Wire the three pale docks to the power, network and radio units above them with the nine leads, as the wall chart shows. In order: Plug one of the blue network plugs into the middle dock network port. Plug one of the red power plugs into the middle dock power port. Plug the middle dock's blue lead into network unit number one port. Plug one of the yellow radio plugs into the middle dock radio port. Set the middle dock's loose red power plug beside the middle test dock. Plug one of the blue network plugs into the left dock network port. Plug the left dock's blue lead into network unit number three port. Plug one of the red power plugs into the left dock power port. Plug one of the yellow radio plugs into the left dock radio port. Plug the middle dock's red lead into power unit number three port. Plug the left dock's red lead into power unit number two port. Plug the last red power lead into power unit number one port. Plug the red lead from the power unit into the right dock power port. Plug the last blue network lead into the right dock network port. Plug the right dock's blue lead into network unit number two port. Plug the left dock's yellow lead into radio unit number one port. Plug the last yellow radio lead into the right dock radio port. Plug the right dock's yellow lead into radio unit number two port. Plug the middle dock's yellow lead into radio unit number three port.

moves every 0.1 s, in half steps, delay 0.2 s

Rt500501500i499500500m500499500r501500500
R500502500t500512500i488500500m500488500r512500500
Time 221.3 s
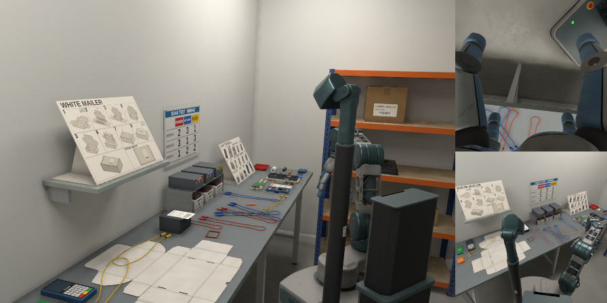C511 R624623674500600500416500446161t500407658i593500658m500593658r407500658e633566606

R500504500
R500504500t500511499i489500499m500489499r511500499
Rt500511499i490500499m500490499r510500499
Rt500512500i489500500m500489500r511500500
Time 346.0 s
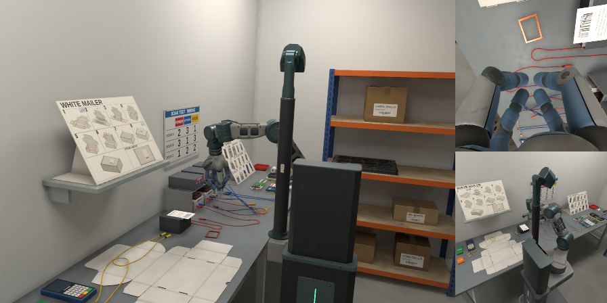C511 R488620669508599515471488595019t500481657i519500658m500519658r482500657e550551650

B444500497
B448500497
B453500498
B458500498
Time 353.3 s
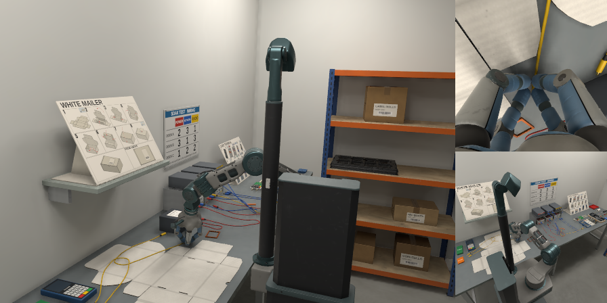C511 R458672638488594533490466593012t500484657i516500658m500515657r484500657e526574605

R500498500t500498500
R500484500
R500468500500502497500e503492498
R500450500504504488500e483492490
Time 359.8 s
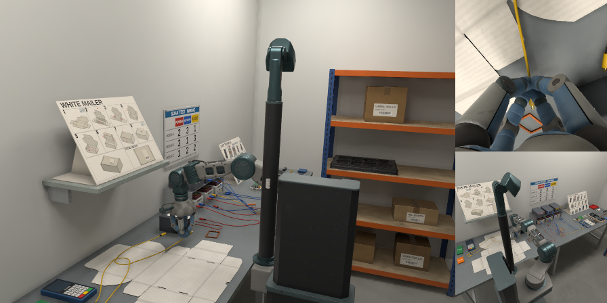C511 R454665639507600506508494599000t500493660i510500659m500507660r491500660e516582615

hold
hold
hold
hold
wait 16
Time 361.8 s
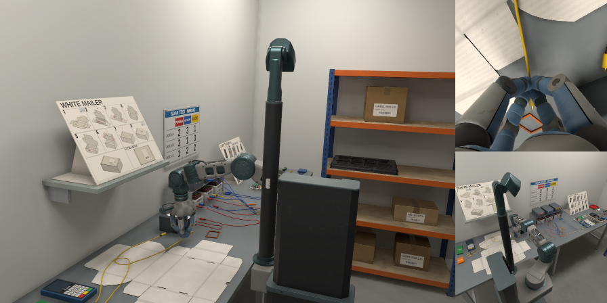C511 R454665639507600506508494599000t500493660i510500659m500507660r491500660e516582615

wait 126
Re496490501
Re493476500
Re489460498
Re488460496
Re487462495
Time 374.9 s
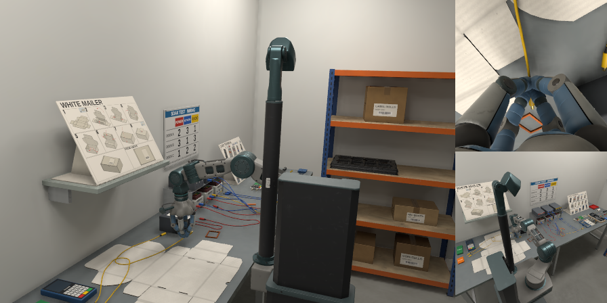C511 R454665639507600506508494599000t500493660i510500659m500507660r491500660e516579615

Re485464493
Re481466491
Re483470490
Re482472488
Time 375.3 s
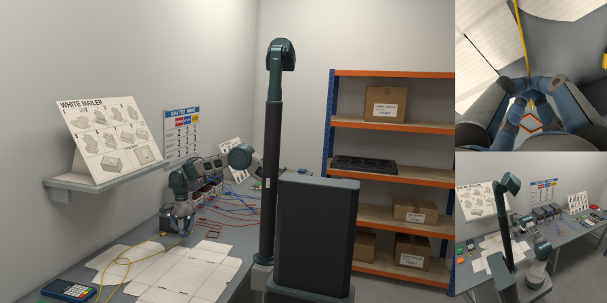C511 R454665639507600506508494599000t500493660i510500659m500507660r491500660e513571614

Re481476487
Rr556500440e481478484
Re480482482
Re482484481
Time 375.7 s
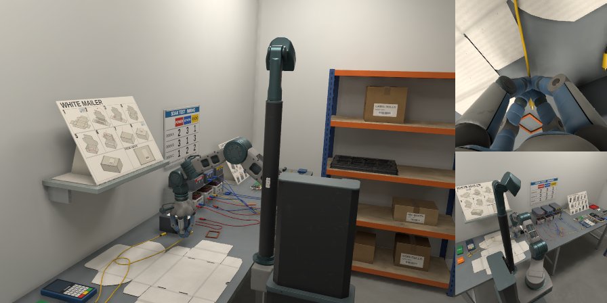C511 R454665639506600505508494599000t500493660i510500659m500507660r491500660e509565612

Re483488480
Re483490480
Re482494478
Re484496477
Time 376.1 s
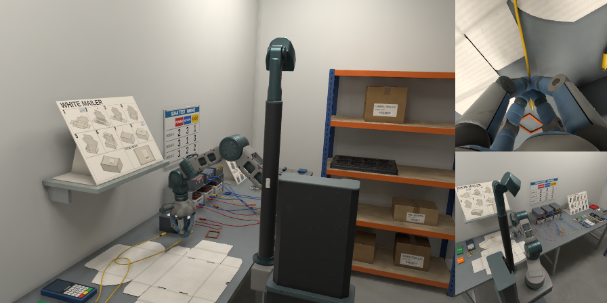C511 R454665639506600505508494599000t500493660i510500659m500507660r491500660e505562609

Re485500476
Re485502476
Re487504475
Re487508475
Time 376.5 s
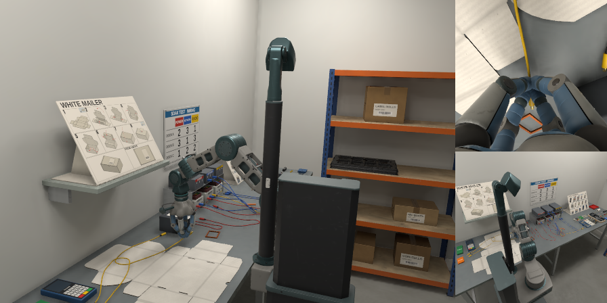C511 R454665639506600505508494600000t500493660i510500659m500507660r491500660e502561604

R503496498e494504475
R516484488500494500500e509486474
R531468481500488500500
R542452473502478499500
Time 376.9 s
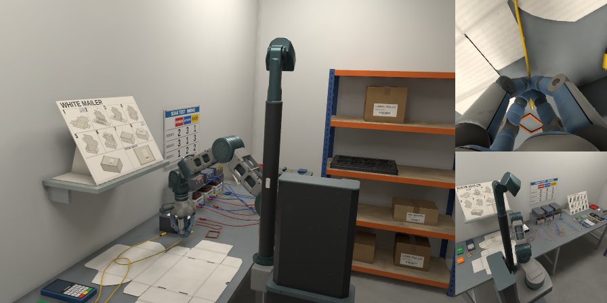C511 R454665639507600505508494600000t500493660i510500659m500507660r491500660e500562599

R547440467502470499500
R544436469502466499500
R539436472502464496500
R532440475502462496500
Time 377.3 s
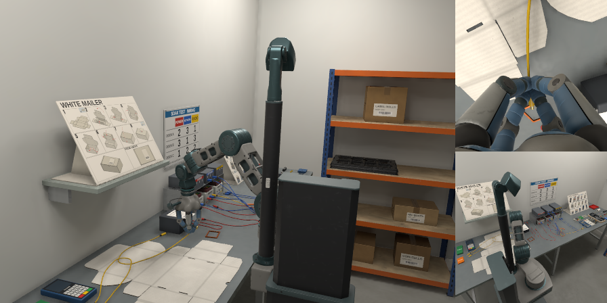C511 R462655633505600507493493600000t500493660i510500659m500507660r491500660e508552592

R530440476502462496500
R529440479502462496500
R529442479503462498500
R528442478503462498500
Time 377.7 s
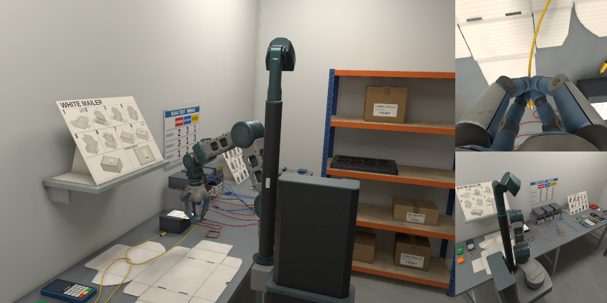C511 R470642628504599511466491594000t500493660i510500659m500507660r491500660e518544583

R529440479503462498500
R531440481505462497500
R529440482506462498500
R526438482506464498500e549494463
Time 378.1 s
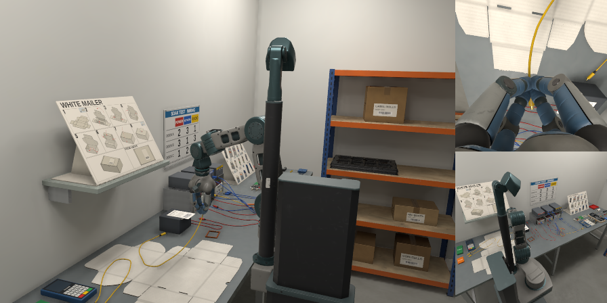C511 R476629624501599514441489580000t500493660i510500659m500507660r491500660e530539576

R529438482506464498500e548498464
R526438482507464500500e550500467
R527436483508462501500
R528436485508462501500
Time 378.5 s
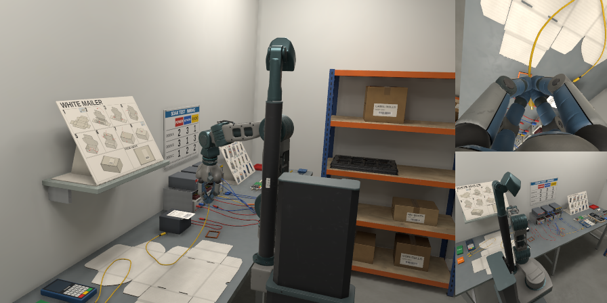C511 R482616620497598519421486560000t500493660i510500659m500507660r491500660e541538568

R528436485508464501500
R527436486510466503500
R525436487511464505500
R526434489511464505500
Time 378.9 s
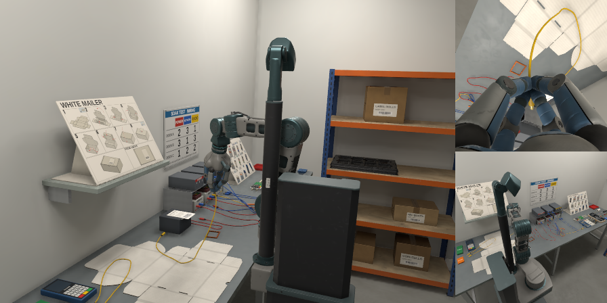C511 R488603617489597524408481535000t500493660i510500659m500507660r491500660e554539562

R526434489511464505500
R526434489509466506500
R526434489509466509500
R526436492509464509500
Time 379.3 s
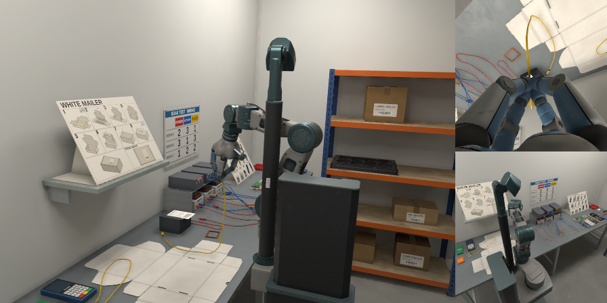C511 R493589614478594527403475508000t500493660i510500659m500507660r491500660e563542556

R526436492509464509500
R526434492507464510500
R527434490505464511500
R530434491505464511500
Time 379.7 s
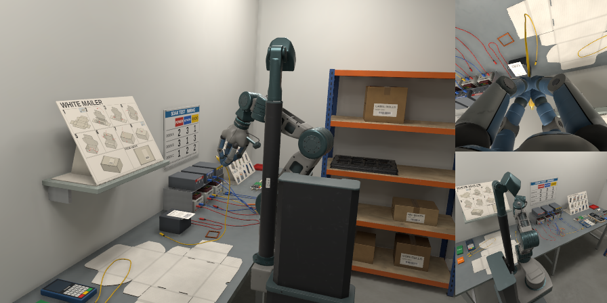C511 R498574611465590526407469481000t500493660i510500659m500507660r491500660e572547557

R527434490504464512500
R526434489504464512500
R526436492503464510500
R525436490501464512500
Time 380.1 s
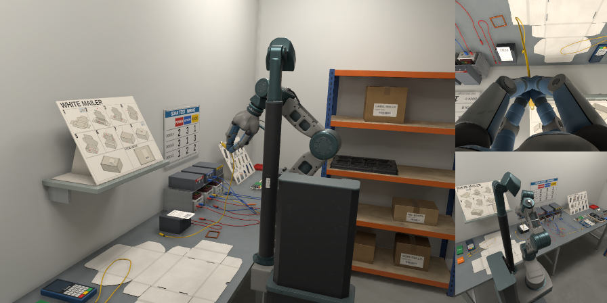C511 R504560609452586519418464455000t500493660i510500659m500507660r491500660e583549570

R523438491501466512500
R521450495501472512500
R515464494500480507500
R507480495500490503500
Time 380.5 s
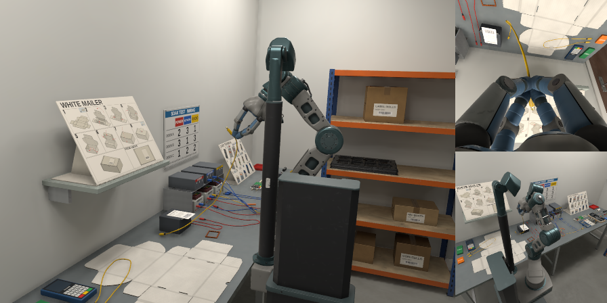C511 R509546607442581506436458435000t500493660i510500659m500507660r491500660e589547584

hold
hold
hold
hold
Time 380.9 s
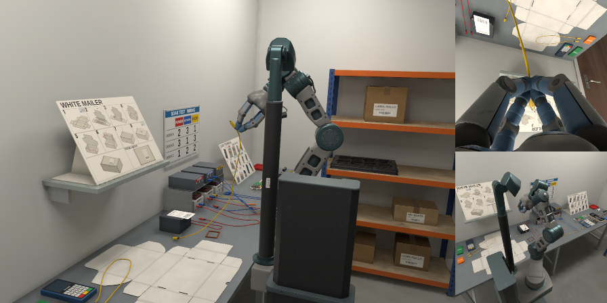C511 R511541606439579500444457430000t500493660i510500659m500507660r491500660e590545589

hold
hold
hold
hold
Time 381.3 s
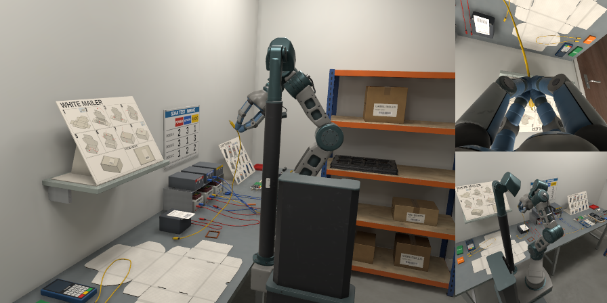C511 R511541606439579500443457430000t500493660i510500659m500507660r491500660e590545589

hold
hold
hold
hold
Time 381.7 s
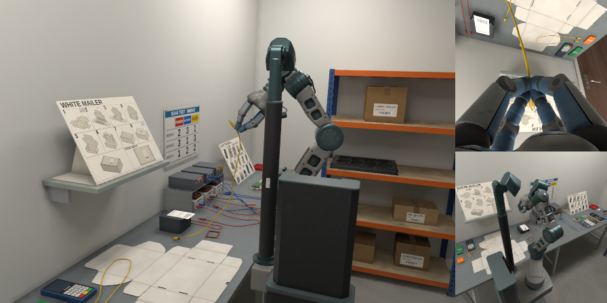C511 R511541606439579501443457430000t500493660i510500659m500507660r491500660e590545589

hold
hold
hold
hold
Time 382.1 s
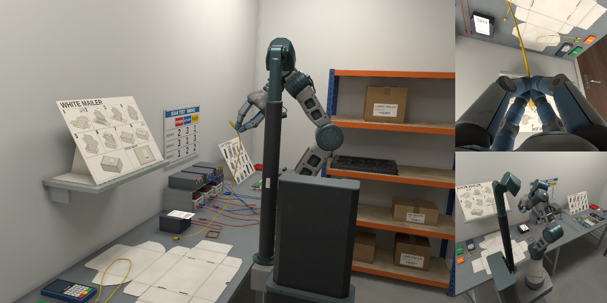C511 R511541606439579501443457430000t500493660i510500659m500507660r491500660e590545589

hold
hold
hold
hold
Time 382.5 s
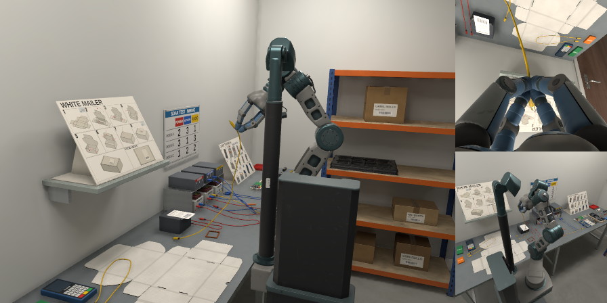C511 R511541606439579501443457430000t500493660i510500659m500507660r491500660e590545589

hold
hold
hold
hold
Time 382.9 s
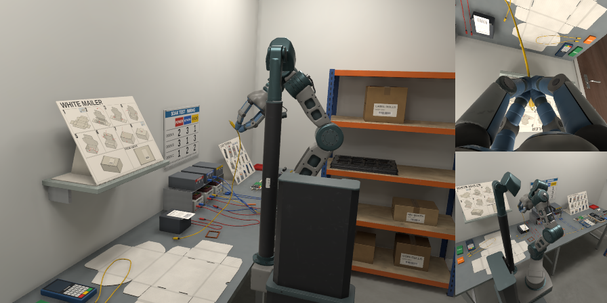C511 R511541606439579501443457430000t500493660i510500659m500507660r491500660e590545589

hold
hold
hold
hold
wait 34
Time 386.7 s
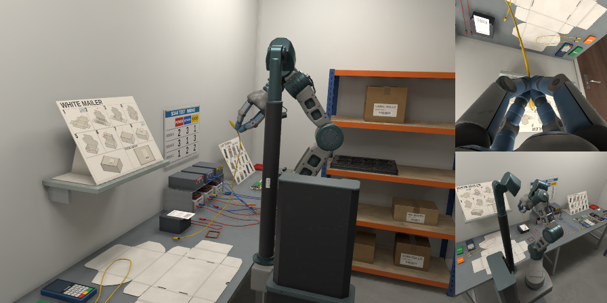C511 R511541606439579501443457430000t500493660i510500659m500507660r491500660e590545589

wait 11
R504480499500496507500
R508458497500494514500
R510442497499494520500
R509436496499494523500
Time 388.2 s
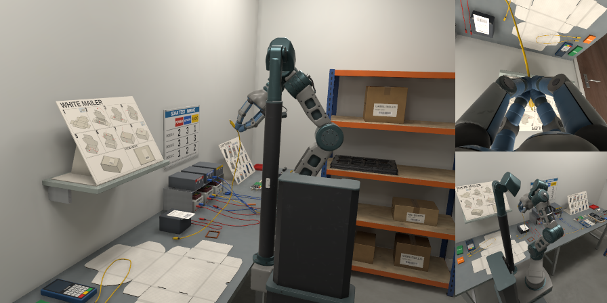C511 R511540606437578500445456429000t500493660i510500659m500507660r491500660e590545589

R510434497500492524500
R510436497499494523500
R508448497498494518500
R505462497498496514500
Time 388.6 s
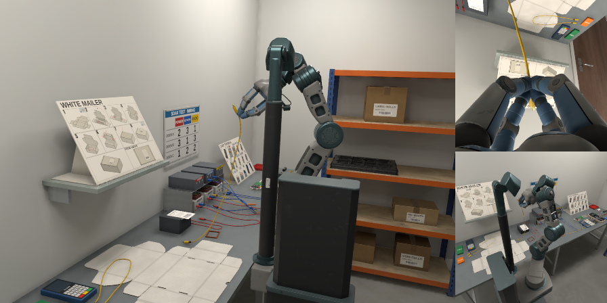C511 R513526605426567496456448427000t500493660i510500659m500507660r491500660e590544593

R504478499500498510500
R502492499
hold
hold
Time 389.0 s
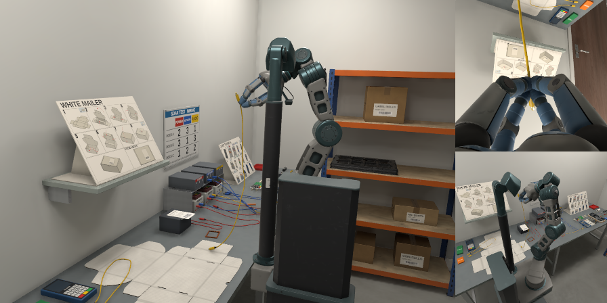C511 R514518605420559494464443426000t500493660i510500659m500507660r491500660e590543595

hold
hold
hold
hold
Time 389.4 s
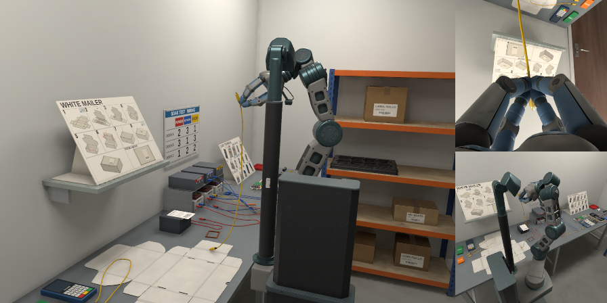C511 R514518604419559494464443426000t500493660i510500659m500507660r491500660e590543595

hold
hold
hold
hold
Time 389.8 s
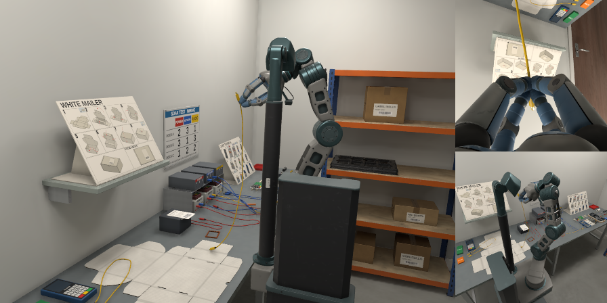C511 R514518604419559494464443426000t500493660i510500659m500507660r491500660e590543595

hold
hold
hold
hold
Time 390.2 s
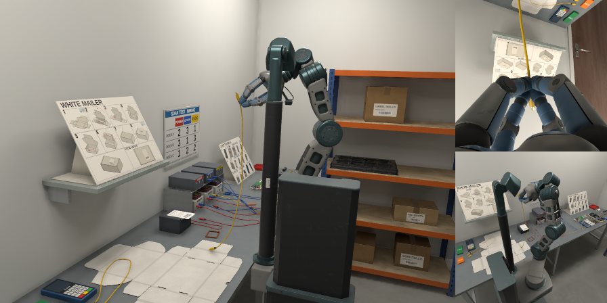C511 R514518604419559494464443426000t500493660i510500659m500507660r491500660e590543595

hold
hold
hold
hold
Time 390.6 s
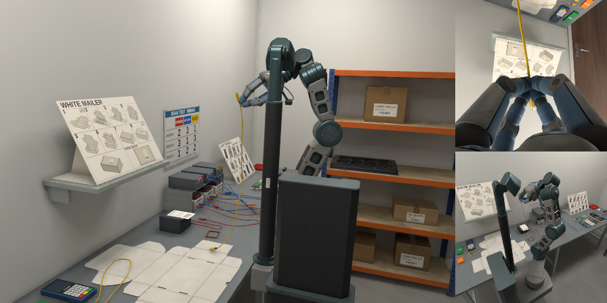C511 R514518604419559494464443426000t500493660i510500659m500507660r491500660e590543595

hold
hold
B504500503
B513500509
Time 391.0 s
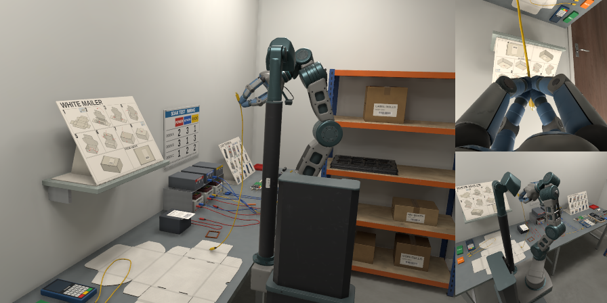C511 R514518604419559494464443426000t500493660i510500659m500507660r491500660e590543595

B524500517
B536501525
B546501532
B553502537
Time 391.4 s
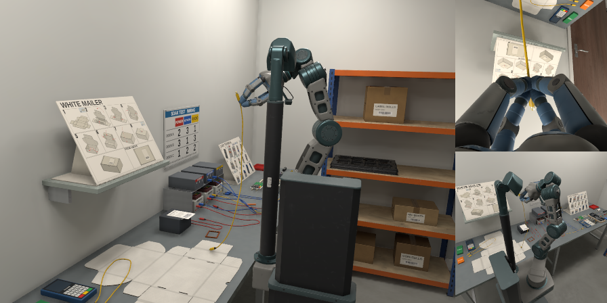C511 R514517608419559492466443425000t500493660i510500659m500507660r491500660e590543601

B558502540
B562503542
B564503543
B564503542
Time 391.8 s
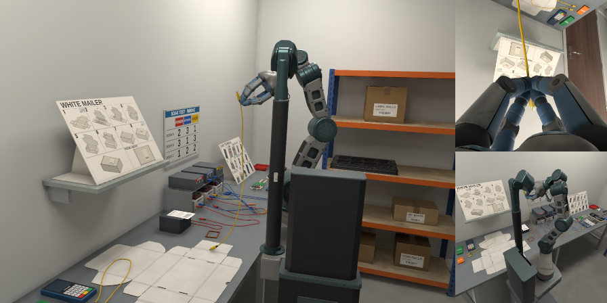C511 R514517622421559483475443422000t500493660i510500659m500507660r491500660e591543623

B560502539
B554502536
B547502532
B538501525
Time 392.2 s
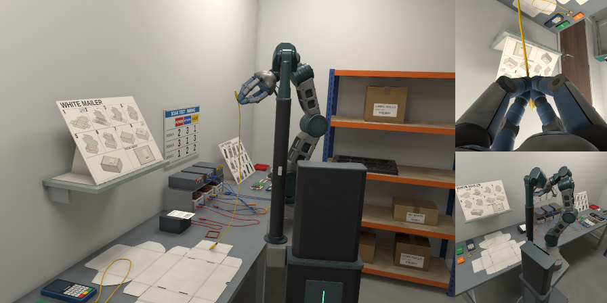C511 R512518640424559473485443419000t500493660i510500659m500507660r491500660e588543651

B528501516
B516500510
hold
hold
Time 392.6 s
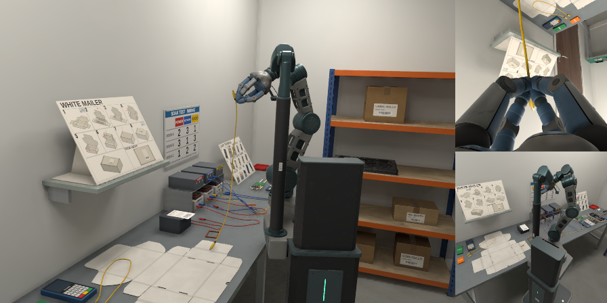C511 R510518651426559466492443419000t500493660i510500659m500507660r491500660e585543668

hold
hold
hold
hold
